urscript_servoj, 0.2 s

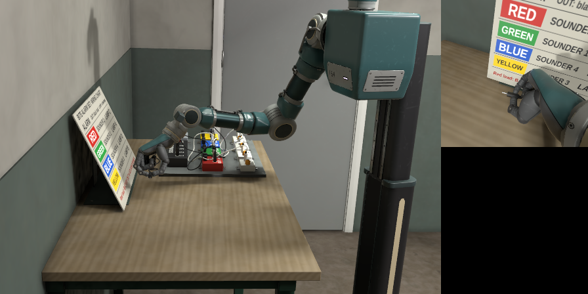R joints 11 25 -8 93 33 -56 29, 582 -197 49, 11 43 -90, 97 -24 1, 1, tips 18 34 106, 18 56 108, 7 44 64, -10 42 57, -22 41 52. Torso joints 810. Base. Camera 774 1262 591, -26 -92 -29, -97 26 3
servoj([0.1897, 0.4277, -0.1324, 1.6277, 0.5696, -0.9833, 0.5138])
rq_move(252)
set_thumb([0.018, 0.034, 0.106])
set_index([0.018, 0.056, 0.108])
set_middle([0.007, 0.044, 0.064])
set_ring([-0.010, 0.042, 0.057])
set_little([-0.022, 0.041, 0.052])
set_torso([0.810])
set_base([0.000, 0.000, 0.0000])

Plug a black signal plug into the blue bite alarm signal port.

servoj([0.2355, 0.4533, -0.1319, 1.7337, 0.5539, -1.1270, 0.5697])
rq_move(255)
set_thumb([0.018, 0.038, 0.105])
set_index([0.019, 0.053, 0.106])
set_middle([0.007, 0.044, 0.065])
set_little([-0.021, 0.040, 0.053])
set_base([0.000, 0.000, 0.0002])
